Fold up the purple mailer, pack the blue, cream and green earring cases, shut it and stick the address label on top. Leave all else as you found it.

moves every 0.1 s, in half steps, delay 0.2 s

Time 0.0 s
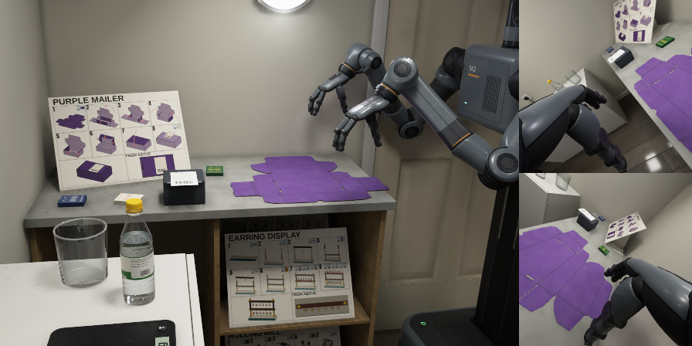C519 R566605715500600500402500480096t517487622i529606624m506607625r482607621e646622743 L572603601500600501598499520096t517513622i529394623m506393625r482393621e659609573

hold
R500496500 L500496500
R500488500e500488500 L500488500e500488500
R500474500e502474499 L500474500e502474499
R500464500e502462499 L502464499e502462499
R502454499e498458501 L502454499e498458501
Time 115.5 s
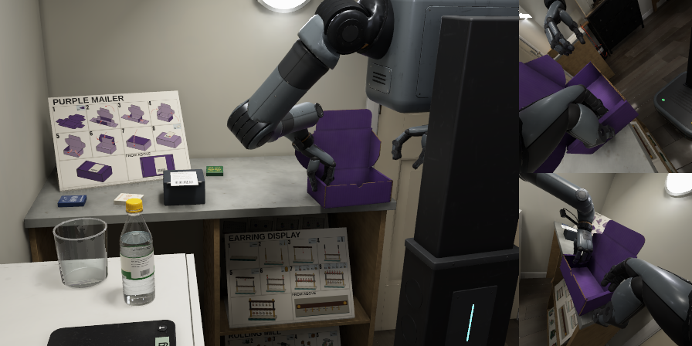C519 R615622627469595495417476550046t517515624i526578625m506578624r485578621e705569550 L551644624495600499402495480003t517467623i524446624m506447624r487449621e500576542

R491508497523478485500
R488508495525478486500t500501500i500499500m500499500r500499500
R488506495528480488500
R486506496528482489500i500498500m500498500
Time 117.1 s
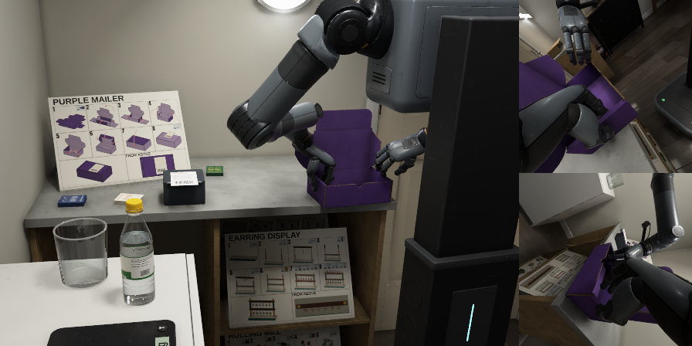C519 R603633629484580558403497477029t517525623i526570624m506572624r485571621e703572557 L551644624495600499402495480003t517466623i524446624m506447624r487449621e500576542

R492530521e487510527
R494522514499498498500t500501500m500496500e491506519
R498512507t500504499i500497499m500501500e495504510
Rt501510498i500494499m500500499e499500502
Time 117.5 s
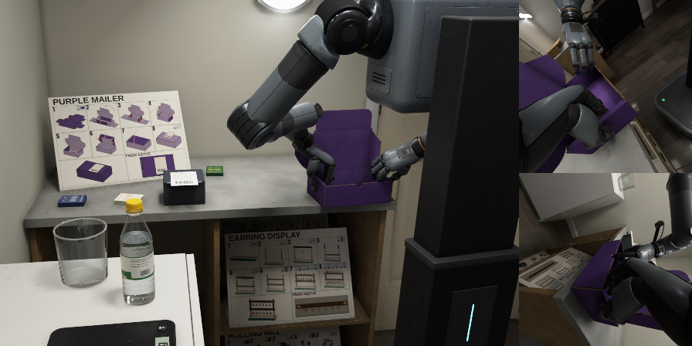C519 R601640633484579560404500473025t517527623i525567624m506568624r486567621e700575563 L551644624495600499402495480003t517466623i524446624m506447624r487449621e500576542

Rt501514496i499492498m500498499
Rt501514496i499492498r500496500
Rt502520492i499489496m500494498
Rt502520492i499490497
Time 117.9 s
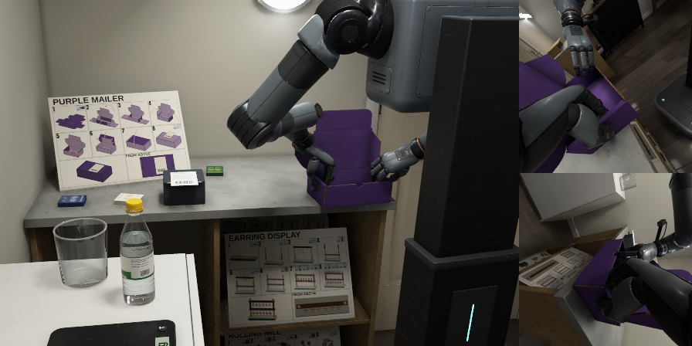C519 R602640633484579559404501473011t518536621i525560623m506567623r486566621e700575563 L551644624495600499402495480003t517467623i524446624m506447624r487448621e500576542

Rt502520492i499490497m500496499 Lt502470487i499516493
Rt503520492i499488496m500496500r500498500
Rt503521491i499486495m500496499r500497500
Rm500495499r500496500
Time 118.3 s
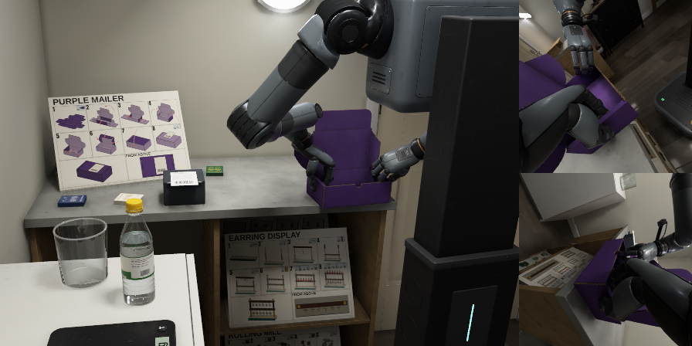C519 R602641634484579559404501474005t517539621i525559623m506562622r486563621e700575563 L550644624495600499402495480004t517467623i524446624m506447624r487449621e500576542

R496496499t503522490i499484494r500496500 L504496501
R496488499t503523490 L504488501
R498476499m500496499 L504476501
R498458501t504524489r500495498 L505456503
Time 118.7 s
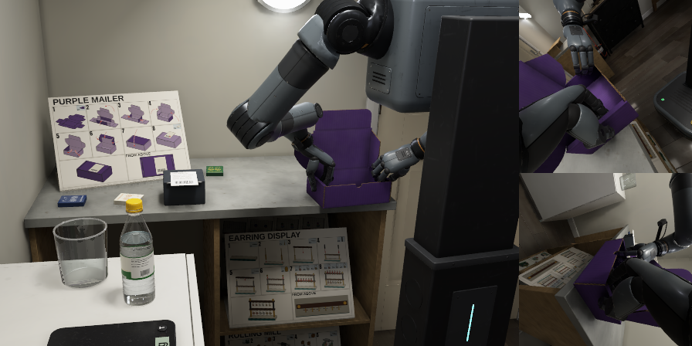C519 R602640634484579559404501474004t517538621i525558623m506560622r486559621e700575563 L551643624495600498402495480004t517467623i524446624m506447624r487449621e500575542

R499440504 L506440507
R503428518 L510428520
R508422533e520476532 L515422535
R511426543 L518424545
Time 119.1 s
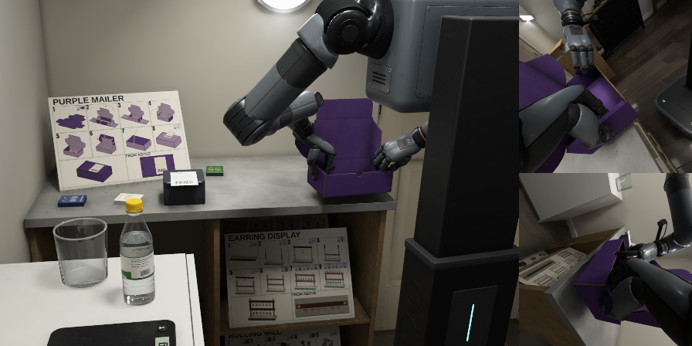C519 R602628635484579560404501474004t517538621i525558623m506560623r487557621e703571565 L551631625495600499402495480003t517467623i524446624m506447624r487449621e497573543

R511434543 L518434545500502500500
R508446535500502500500 L515446537
R506460525 L512460528
R502478512 L508478514
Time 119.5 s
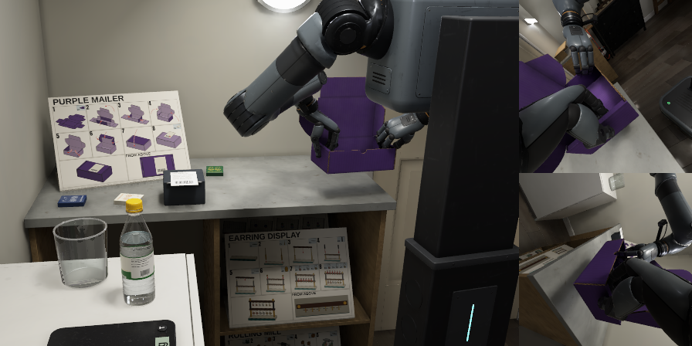C519 R605614644485579560403501474004t517538621i525558623m506560623r487557621e707565573 L554618635495600499402495481003t517467623i524446624m506447624r487449621e498570553

hold
Rr500498500
hold
hold
Rr500500499 B500500505
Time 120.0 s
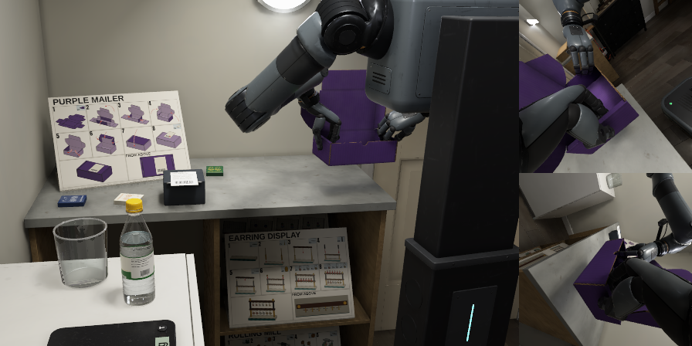C519 R606612646485579560403501475004t517538621i525558623m506560623r487557621e708564575 L555615636495600499402495481003t517467623i524446624m506447624r487449621e498570555

B500500515
B500500528
R493498498r500498500 L500498500 B500500539
B500500547
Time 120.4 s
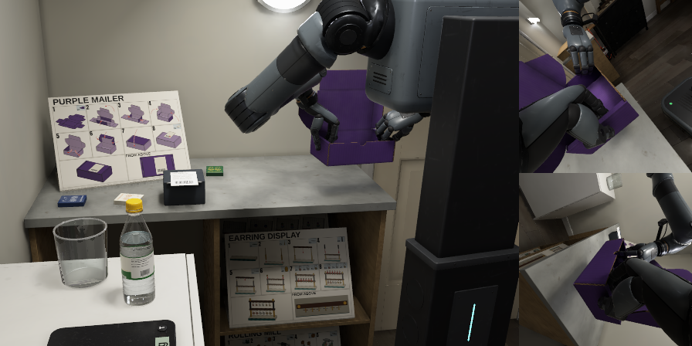C519 R602612646482579559404500471004t517538621i525558623m506560623r486558620e706564579 L551615634495600498403494477004t517467623i524446624m506447624r487449621e497570551

L499498498 B500500555
B500500562
B500500568
B500500573
